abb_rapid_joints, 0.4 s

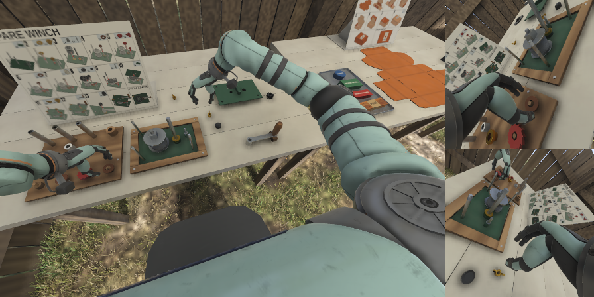R joints 68 45 -46 89 108 -81 3, 547 -82 116, 0 0 -100, 34 94 0, 37, tips 12 14 104, 20 64 105, 5 64 105. L joints 44 93 -56 133 65 -47 57, 411 278 53, 0 0 -100, -91 42 0, 43, tips 12 -11 104, 20 -67 105, 6 -67 105. Torso joints 241. Base. Camera 128 -20 500, 47 -17 -87, -28 -96 4
T_ROB_R: MoveAbsJ [68.1,44.8,-45.9,89.0,108.4,-81.0,2.6], vmax, fine, tool0;
T_ROB_R: g_MoveTo 36.8;
T_ROB_R: Set_thumb [12.3,14.5,104.2];
T_ROB_R: Set_index [20.2,63.6,105.4];
T_ROB_R: Set_middle [5.3,64.0,105.0];
T_ROB_L: MoveAbsJ [44.3,93.4,-55.9,132.7,65.3,-46.6,56.8], vmax, fine, tool0;
T_ROB_L: g_MoveTo 43.4;
T_ROB_L: Set_thumb [12.3,-11.5,104.0];
T_ROB_L: Set_index [20.4,-67.5,105.4];
T_ROB_L: Set_middle [5.5,-67.4,105.2];
Set_torso [241.4];
Set_base [0.0,0.0,0.0];

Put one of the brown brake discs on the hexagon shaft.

T_ROB_R: MoveAbsJ [68.1,44.8,-46.0,89.1,108.4,-81.0,2.6], vmax, fine, tool0;
T_ROB_R: g_MoveTo 36.9;
T_ROB_R: Set_thumb [12.4,14.6,104.2];
T_ROB_R: Set_index [20.6,64.1,105.1];
T_ROB_R: Set_middle [5.2,64.0,105.0];
T_ROB_L: MoveAbsJ [43.8,92.7,-56.0,132.3,63.9,-46.8,57.7], vmax, fine, tool0;
T_ROB_L: g_MoveTo 43.3;
T_ROB_L: Set_thumb [12.4,-11.4,104.0];
T_ROB_L: Set_middle [5.5,-67.5,105.2];
Set_base [0.0,0.2,0.0];
